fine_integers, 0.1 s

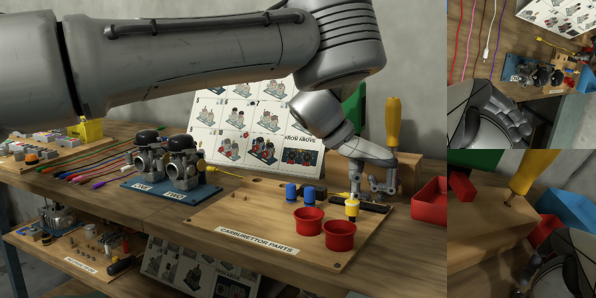R 758 -366 828, 2 -4 -100, 50 -87 4, 3, tips 17 37 122, 19 65 124, 7 47 80, -11 43 71. L 575 361 1089, -58 -80 18, -27 39 88, 22, tips 15 -31 134, 25 -69 136, 6 -70 135, -11 -70 131. Base. Camera -33 -636 1204, 74 60 -30, 61 -79 -8
75753,-36596,82783,29987,7963,138,305,1747,3688,12162,1862,6541,12375,703,4685,7983,-1089,4325,7103,57545,36101,108899,11909,-7200,-1365,2191,1537,-3136,13445,2479,-6899,13560,630,-6995,13542,-1120,-7017,13130,0,0,0

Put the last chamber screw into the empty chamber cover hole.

75778,-36691,82791,30221,6989,94,405,1755,3578,12205,1860,6482,12351,698,4698,8007,-1087,4356,7042,57605,36081,108888,11908,-7199,-1364,2203,1547,-3180,13517,2478,-6915,13564,631,-6991,13545,-1124,-7045,13134,-2,18,3
